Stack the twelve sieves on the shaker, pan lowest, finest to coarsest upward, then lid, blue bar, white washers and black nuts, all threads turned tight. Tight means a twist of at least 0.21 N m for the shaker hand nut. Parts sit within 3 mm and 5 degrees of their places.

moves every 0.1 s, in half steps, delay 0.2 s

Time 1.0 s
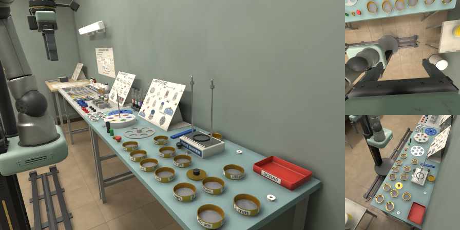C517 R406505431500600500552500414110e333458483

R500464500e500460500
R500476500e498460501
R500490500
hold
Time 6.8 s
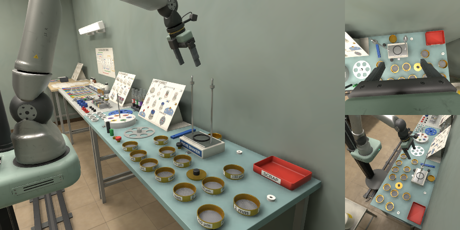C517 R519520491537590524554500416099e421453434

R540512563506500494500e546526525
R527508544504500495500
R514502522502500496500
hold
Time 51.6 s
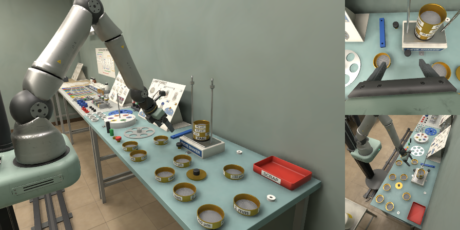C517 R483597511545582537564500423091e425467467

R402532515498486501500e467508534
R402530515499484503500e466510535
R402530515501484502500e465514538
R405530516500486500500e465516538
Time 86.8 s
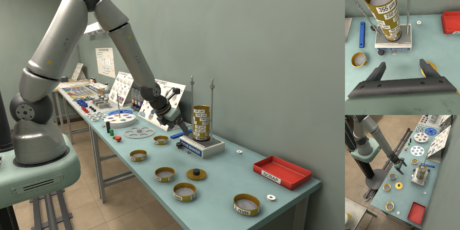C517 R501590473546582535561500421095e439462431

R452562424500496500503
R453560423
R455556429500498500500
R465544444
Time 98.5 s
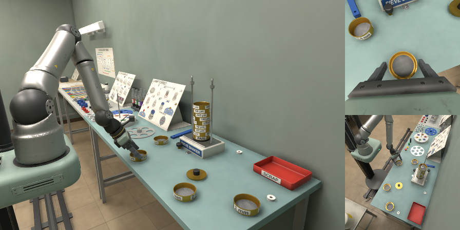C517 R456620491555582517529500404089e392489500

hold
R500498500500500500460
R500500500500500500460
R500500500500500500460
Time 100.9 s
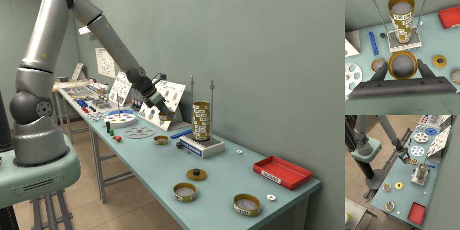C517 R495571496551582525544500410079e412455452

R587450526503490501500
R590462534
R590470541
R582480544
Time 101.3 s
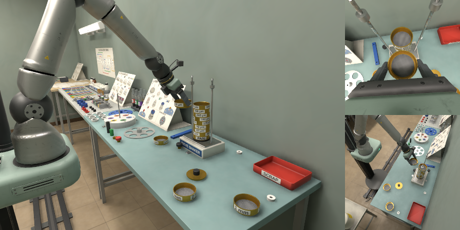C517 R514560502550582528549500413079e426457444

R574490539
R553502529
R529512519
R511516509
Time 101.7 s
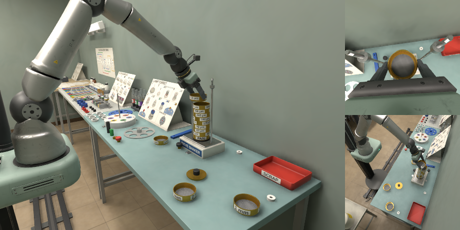C517 R530558510549582528549501413079e437465448

R504518502
R502514499
hold
hold
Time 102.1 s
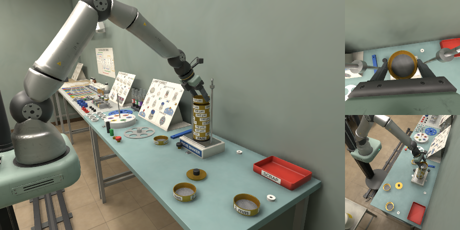C517 R532561512550582529549501413079e439467450

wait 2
R499502498
R499506498
R500508500
R500510500
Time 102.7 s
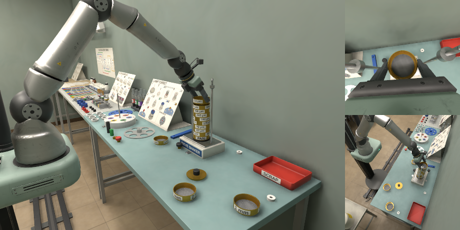C517 R532562511550582529549501413079e439467450

R500510500
R498510501
R498506501
hold
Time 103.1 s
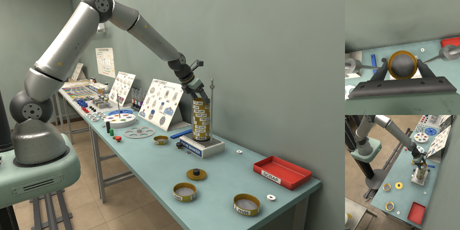C517 R532564511550582529549500413079e440468451

hold
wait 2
R500504500498500501510
R500504500498500501509
hold
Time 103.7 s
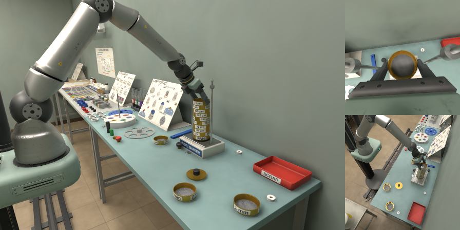C517 R532564511550582528549500413089e440468451

hold
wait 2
R484484491
R467472479
R455472458502502499500
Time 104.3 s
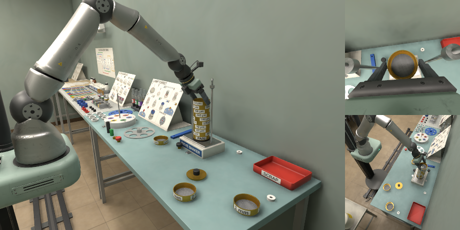C517 R531564511550582528549500413088e438467451

R456488438500506500500
R480512417500508500500
R508536403500510500503
R524550400500510500500
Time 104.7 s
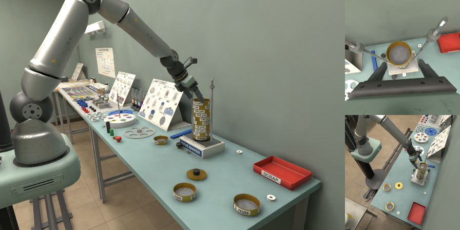C517 R522560501551582527547500412088e431460444

R526552403500510500500
R529550403500510500500
R530550405498512501500
R529550403498512501500
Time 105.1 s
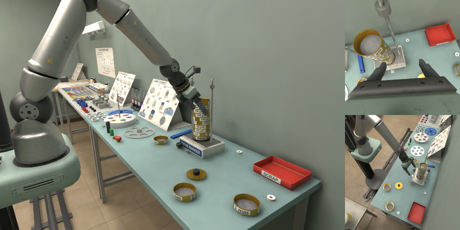C517 R528572476553582523539500408091e437462436

R529550403500512500503
R528550402500512500500
R527550405500512500500
R529550403500512500500
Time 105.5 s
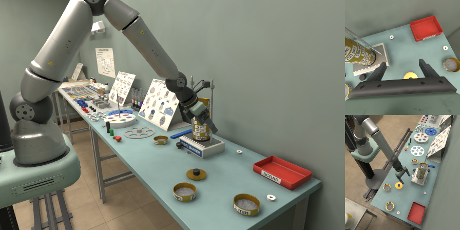C517 R535583455555582517530500405094e446466428

R529550403500512500500
R529550403500510500500
R528550402500510500503
R528550402500512500500
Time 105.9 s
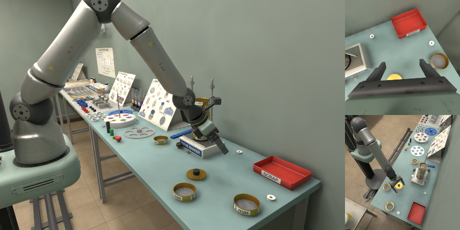C517 R541594434556582513522500403094e455474416

R527550405500512500500
R529548406500512500500
R526544410499510498500
R521536431499508498500
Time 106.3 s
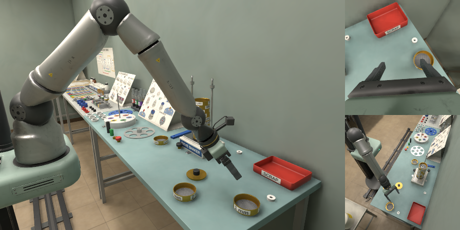C517 R547604415556582508515500401097e462483403

R514526452500506500500
R506512477500504500500
R502502492
R500500500
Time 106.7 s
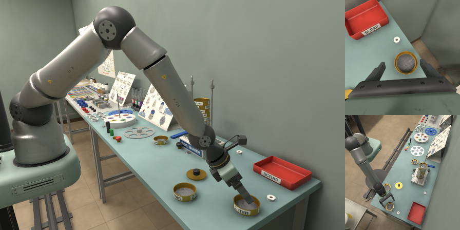C517 R551611401557582505509500400097e464489397

hold
hold
R506512498
R511526498500502500500
R513532498
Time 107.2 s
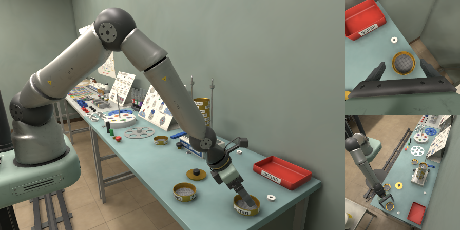C517 R551611401557582505509500400097e465490397

R510530501500502500491
R505530497
R502526499
R500514500
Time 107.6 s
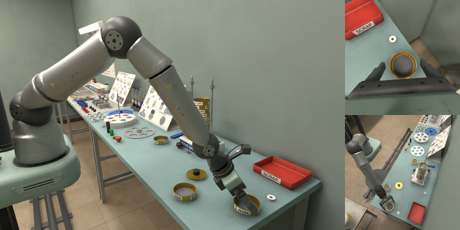C517 R554619401557582504507500400088e469496398

hold
hold
R500500500500500500460
R500500500500500500460
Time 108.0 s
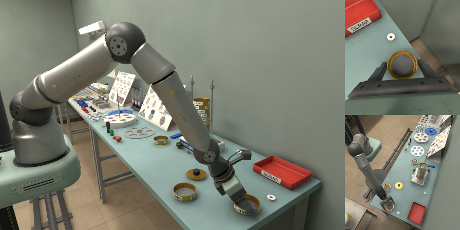C517 R554621401557582504507500400088e470497398

R500500500500500500490
R500500500500500500490
R500500500500500500490
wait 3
R499480503
R496456508
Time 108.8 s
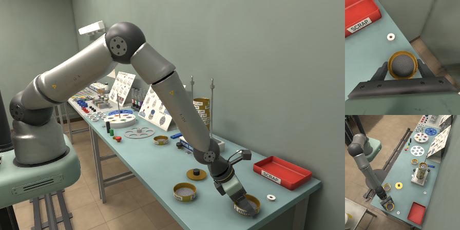C517 R554621401557582504507500400079e470497398

R490430524500498500500
R482420541500494500500
R475422560500490500500
R469430572500486500500
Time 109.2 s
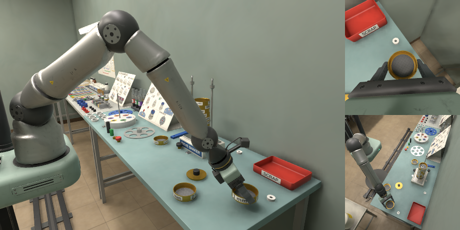C517 R552607406557582505509500400079e464487401

R465440581500486500500
R464446587500486500500
R462452591500486500500
R461452589501486502500
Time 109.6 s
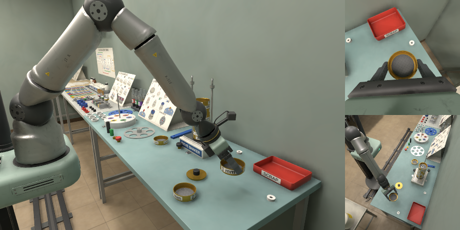C517 R544593423557582511519500402079e455475408

R461452589501486502500
R462452591500484500500
R461452589500484500500
R462450588500486500500
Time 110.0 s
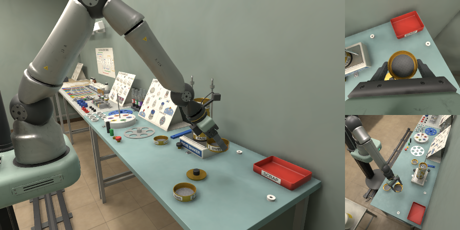C517 R535583443555582517530500405079e446466417

R461452589500486500500
R462452591500486500500
R462452588500486500500
R461452589500486500500
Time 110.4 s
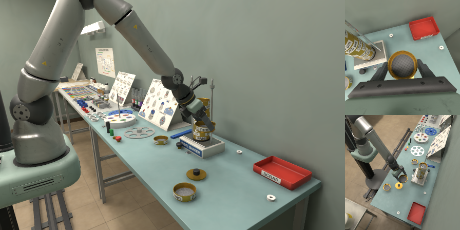C517 R527572462553582523540500408079e437460424

R461452589500484500500
R466452590500484500500
R477452592501484502500
R491456598501484502500
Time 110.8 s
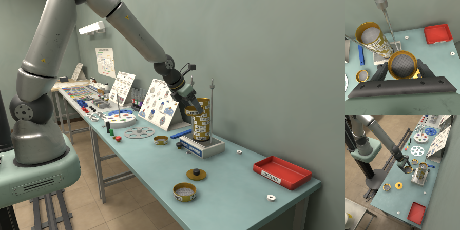C517 R518561482550582528550499414079e429456429

R516464595502488499500
R540474591502494499500
R556484576500498500500
R559492556
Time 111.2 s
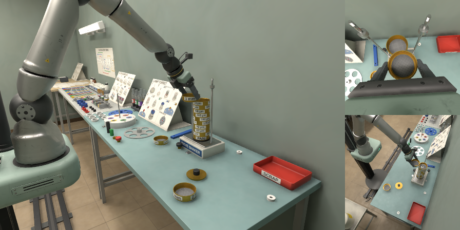C517 R522553505546582533558500418079e432459436

R548502535
R529512519
R514516507
R504518502
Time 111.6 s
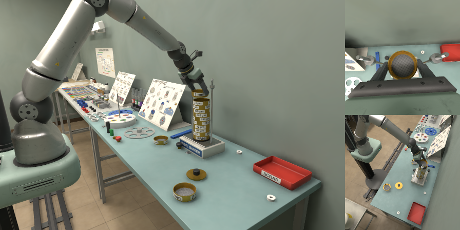C517 R531554511546582533558500418079e440465442

hold
R498504501
hold
hold
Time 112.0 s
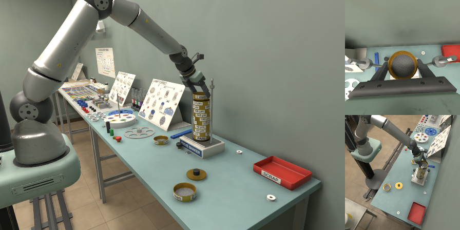C517 R531556512547582533558500418079e441466443

hold
R501502497
R501506497
R502510499
R500510500
R500510500
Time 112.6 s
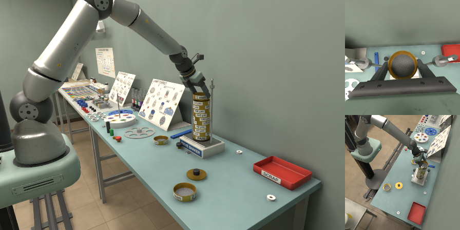C517 R532557511547582533558500418079e442466443

R500510500
hold
hold
hold
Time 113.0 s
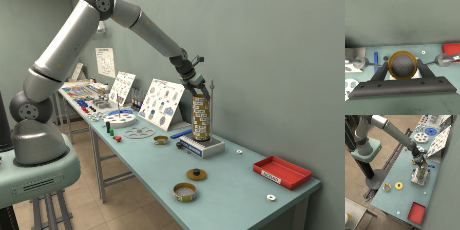C517 R532559512547582533558500418079e442467443

hold
hold
R500500500
hold
hold
hold
R500500500500500500510
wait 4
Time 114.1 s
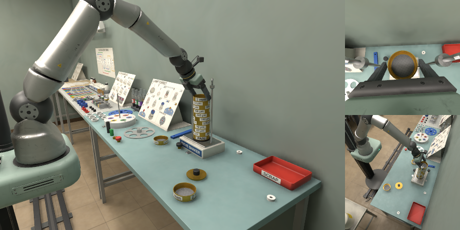C517 R532559512547582533558500418089e442467443

hold
R486488490
R469478480
R448478472500498500500
R431494476500496500503
R427528499500494500500
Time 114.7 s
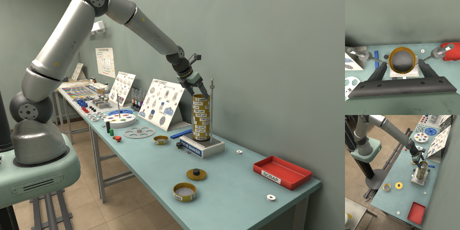C517 R523556507547582534559500419089e436462440

R431560522500494500500
R438578537498494501500
R440580540498494501500
R441580542500494500500
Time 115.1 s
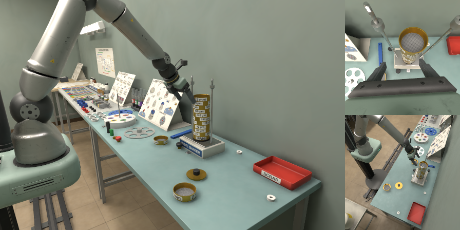C517 R508568512545582535562500422092e431460445

R441582542500494500503
R440580540500494500500
R440580540500494500504
R443580541500494500500
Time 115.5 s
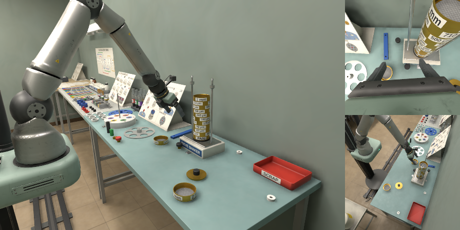C517 R495586521543582538566500425096e428466461

R443580541500494500500
R444578538500494500500
R447572536500494500500
R458556528500496500500
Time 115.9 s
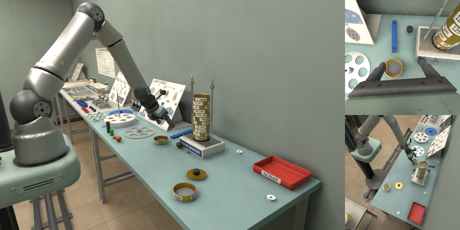C517 R484602529542582539569500428096e423475479

R471538522500496500503
R485520510
hold
hold
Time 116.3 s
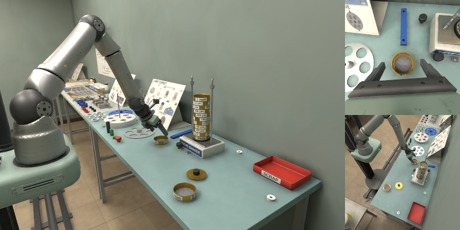C517 R478611533541582541571500430099e421482487

R500500500
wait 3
R504512502500496500500
R509524506500490500500
R509530506500488500500
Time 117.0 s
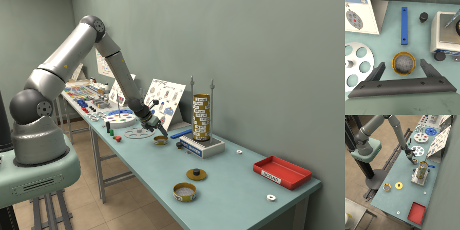C517 R478611533540582541571500430099e422482487

R506530506500490500490
R504530502
R503528501
R501516502
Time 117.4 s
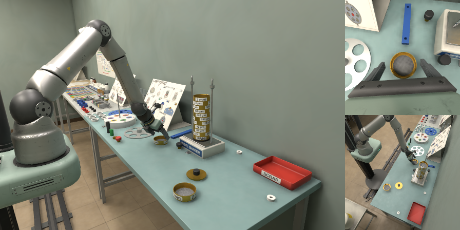C517 R480619534537582543576500435089e427488488

hold
hold
R499500498500500500460
R500500500500500500460
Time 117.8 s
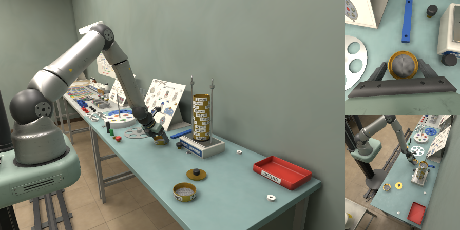C517 R480621535537582544576500435089e428489490

R500500500500500500490
R500500500500500500490
R500500500500500500490
hold
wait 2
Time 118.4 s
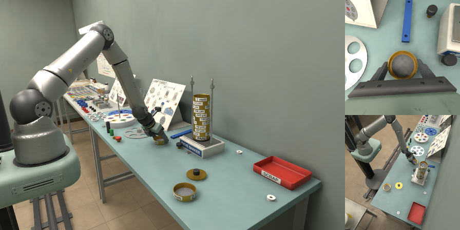C517 R480621535537582543576500435079e428489490

R501480497
R504454495
R509428489501502502500
R515414480501504502500
R523406470500508500500
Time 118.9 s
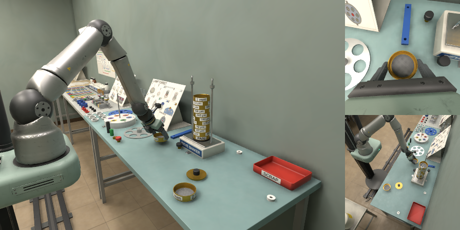C517 R481609533537582543575500434079e427482484

R528406462500512500500
R533410456500514500500
R537412451500512500500
R539414450500512500500
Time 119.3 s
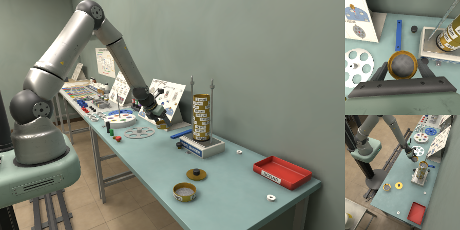C517 R487591525541582541570500429079e425468469

R542416448500514500500
R540416449500514500500
R540416449500514500500
R541416451500514500500
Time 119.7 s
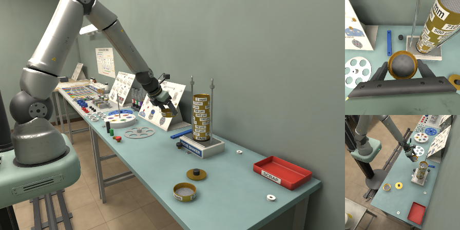C517 R496570513545582536562500421079e422459452

R545418453500516500500
R556422462500516500500
R571430477500516500500
R585450498500510500500
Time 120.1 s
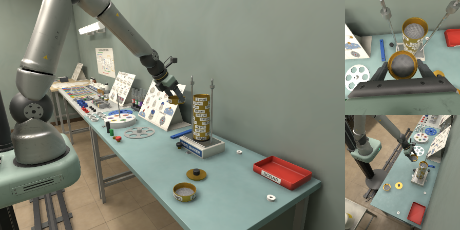C517 R506554504548582531553501415079e419454440

R591470521
R587488533
R573502538
R548512528
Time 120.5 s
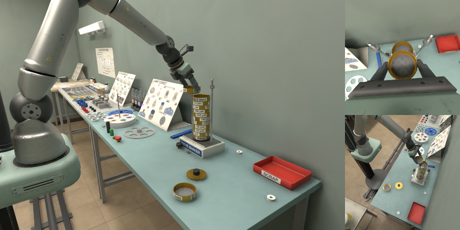C517 R525547507549582529550501413079e429459443

R526516517
R510518508
R504518502
R500512500
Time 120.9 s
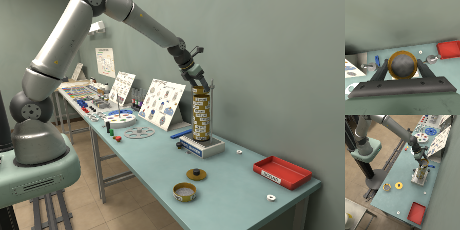C517 R532550511549582529550501413079e436464447

hold
R500500500
hold
hold
hold
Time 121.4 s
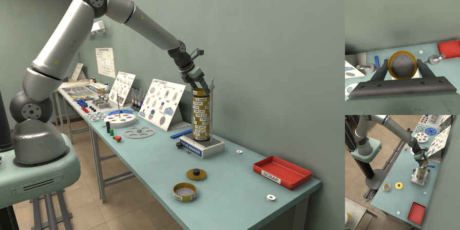C517 R532552511550582529550501413079e437464447

R500504500
R500506500
R500510500
R500510500
R500510500
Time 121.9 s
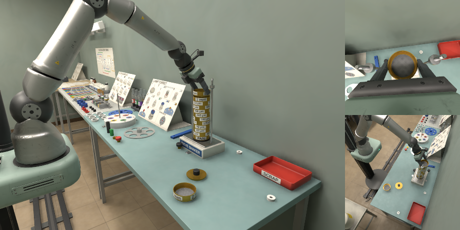C517 R532553511550582529550501413079e437464448

R500508500
hold
R498504501
hold
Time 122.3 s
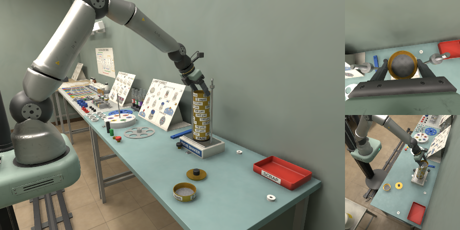C517 R532554511550582529550500413079e437465448

hold
hold
R500500500500500500500
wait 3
R500500500500500500510
R500500500500500500507
hold
hold
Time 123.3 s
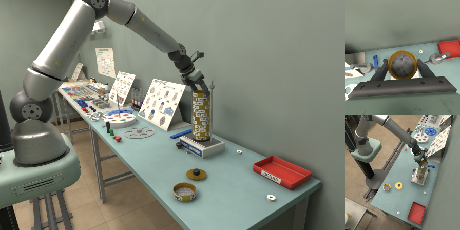C517 R532554511550582528550500413088e437465448

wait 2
R483490492
R463480481500502500500
R447480461500504500500
R445494440500506500503
